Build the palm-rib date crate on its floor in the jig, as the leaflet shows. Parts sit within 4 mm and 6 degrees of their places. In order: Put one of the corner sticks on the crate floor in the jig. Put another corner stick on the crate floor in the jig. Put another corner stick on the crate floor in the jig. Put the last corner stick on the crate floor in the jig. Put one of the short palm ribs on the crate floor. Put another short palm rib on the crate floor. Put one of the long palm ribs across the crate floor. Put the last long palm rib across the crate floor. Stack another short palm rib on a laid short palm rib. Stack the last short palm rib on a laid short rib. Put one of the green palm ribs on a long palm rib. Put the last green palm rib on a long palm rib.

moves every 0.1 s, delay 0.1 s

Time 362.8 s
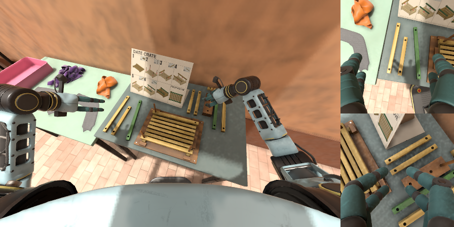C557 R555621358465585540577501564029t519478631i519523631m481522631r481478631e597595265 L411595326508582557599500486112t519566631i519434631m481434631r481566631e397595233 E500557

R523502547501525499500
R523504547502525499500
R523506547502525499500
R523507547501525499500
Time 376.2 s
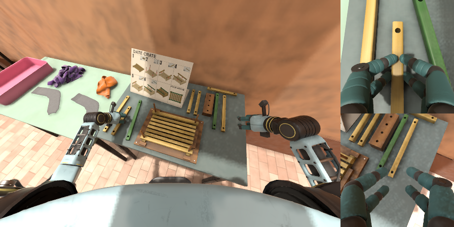C557 R591619320491582557599500516029t519477631i519522631m481522631r481477631e608587214 L423659348517582554595500469000t519508627i519497626m481485631r481517631e412605242 E500557

L500494498m500534479
L499485497
L499477497
L499474496
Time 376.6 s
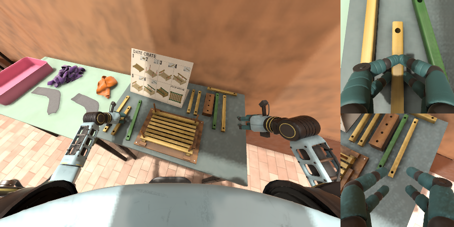C557 R591619320491582557599500516029t519477631i519522631m481522631r481477631e608587214 L423657347517582554595500469000t519508627i519498625m481485631r481516631e412604241 E500557

L499478496
L499486497
hold
hold
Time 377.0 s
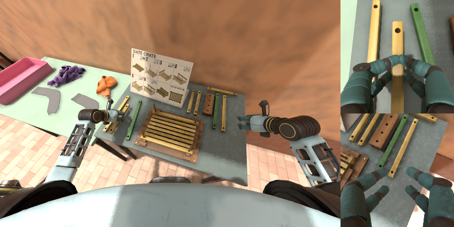C557 R591619320491582557599500516029t519477631i519522631m481522631r481477631e608587214 L422650347517582554595500469000t519508627i519498625m481485631r481516631e410604240 E500557

hold
hold
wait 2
L510487497e498498499
L520474495
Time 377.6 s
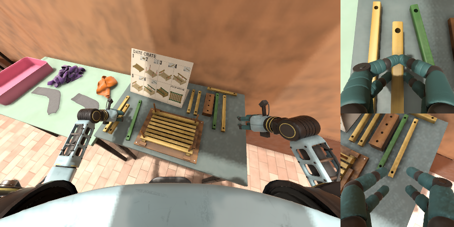C557 R591619320491582557599500516029t519477631i519522631m481522631r481477631e608587214 L423650346517582554595500469000t519508627i519498625m481485631r481516631e410604240 E500557

L532458493
L539449491
L544444490
L547444490
